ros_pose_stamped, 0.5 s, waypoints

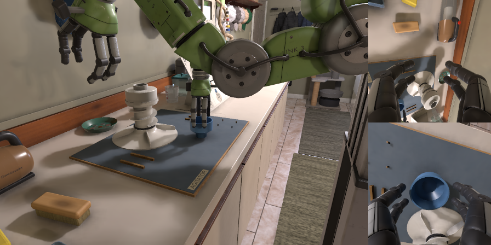R 385 -100 995, -1 0 -100, -27 96 0, 95, tips 18 -56 147, 18 56 147, -18 56 147, -18 -56 147. L 490 288 1232, 47 0 -88, 88 0 47, 62, tips 19 39 146, 18 -39 146, -18 -39 146, -18 39 147. Base. Camera 50 659 1299, 44 -82 -36, -89 -46 -3
right_pose: {position: {x: 0.3850, y: -0.1003, z: 0.9948}, orientation: {x: 0.138, y: -0.990, z: -0.001, w: 0.003}}
right_gripper: {position: 0.0953}
right_thumb: {thumb_x: 0.0184, thumb_y: -0.0558, thumb_z: 0.1467}
right_index: {index_x: 0.0184, index_y: 0.0555, index_z: 0.1465}
right_middle: {middle_x: -0.0184, middle_y: 0.0557, middle_z: 0.1467}
right_ring: {ring_x: -0.0184, ring_y: -0.0556, ring_z: 0.1467}
left_pose: {position: {x: 0.4903, y: 0.2878, z: 1.2319}, orientation: {x: 0.685, y: 0.687, z: 0.171, w: 0.171}}
left_gripper: {position: 0.0620}
left_thumb: {thumb_x: 0.0187, thumb_y: 0.0390, thumb_z: 0.1462}
left_index: {index_x: 0.0184, index_y: -0.0391, index_z: 0.1463}
left_middle: {middle_x: -0.0184, middle_y: -0.0394, middle_z: 0.1464}
left_ring: {ring_x: -0.0184, ring_y: 0.0394, ring_z: 0.1466}
base: {forward: 0.0000, left: 0.0000, turn_left: 0.000}

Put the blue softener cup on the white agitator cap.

right_pose: {position: {x: 0.3851, y: -0.0999, z: 0.9773}, orientation: {x: 0.138, y: -0.990, z: -0.002, w: 0.002}}
right_gripper: {position: 0.0957}
right_thumb: {thumb_x: 0.0183, thumb_y: -0.0557, thumb_z: 0.1466}
right_index: {index_x: 0.0184, index_y: 0.0558, index_z: 0.1464}
right_middle: {middle_x: -0.0184, middle_y: 0.0558, middle_z: 0.1466}
right_ring: {ring_x: -0.0184, ring_y: -0.0558, ring_z: 0.1466}
left_pose: {position: {x: 0.4902, y: 0.2878, z: 1.2319}, orientation: {x: 0.685, y: 0.687, z: 0.171, w: 0.171}}
left_thumb: {thumb_x: 0.0187, thumb_y: 0.0388, thumb_z: 0.1462}
left_index: {index_x: 0.0184, index_y: -0.0398, index_z: 0.1468}
left_ring: {ring_x: -0.0184, ring_y: 0.0395, ring_z: 0.1466}
base: {forward: 0.0001, left: 0.0000, turn_left: 0.000}
